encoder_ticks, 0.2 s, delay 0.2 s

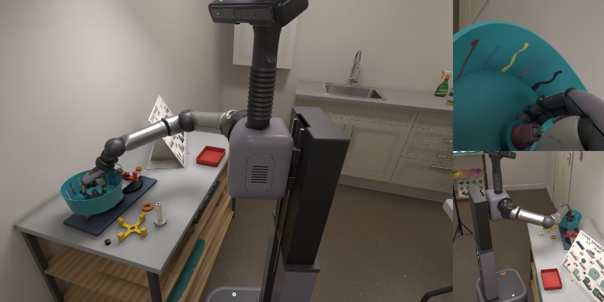R joints 77 42 92 82 -112 -47 21, 613 -105 92, 0 0 -100, 90 43 0, 31, tips 13 16 105, 20 61 106, 5 59 105, -9 34 55. Torso joints 792. Base. Camera 136 623 688, 0 -88 -47, -100 -1 3
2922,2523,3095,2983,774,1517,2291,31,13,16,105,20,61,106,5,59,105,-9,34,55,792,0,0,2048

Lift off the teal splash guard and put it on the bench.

2930,2526,3097,2988,779,1509,2291,14,14,34,101,19,50,103,5,51,103,-9,34,51,792,0,0,2048
